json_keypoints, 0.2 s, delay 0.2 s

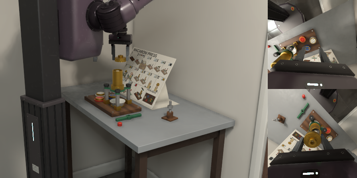R 358 -13 280, 0 -1 -100, -49 87 -1, 59. L 386 201 243, -1 0 -100, 72 70 -1, 47. Base. Camera -910 -1163 630, 74 61 -29, 64 -76 2
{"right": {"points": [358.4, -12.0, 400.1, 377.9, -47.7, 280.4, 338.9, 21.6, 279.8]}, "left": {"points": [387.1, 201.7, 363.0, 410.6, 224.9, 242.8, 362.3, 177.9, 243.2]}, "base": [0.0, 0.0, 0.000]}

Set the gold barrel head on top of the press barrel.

{"right": {"points": [350.6, 1.3, 372.5, 369.5, -27.6, 252.5, 331.8, 30.7, 252.6]}, "left": {"points": [387.5, 201.3, 362.9, 411.0, 224.6, 242.7, 362.6, 177.5, 243.1]}}
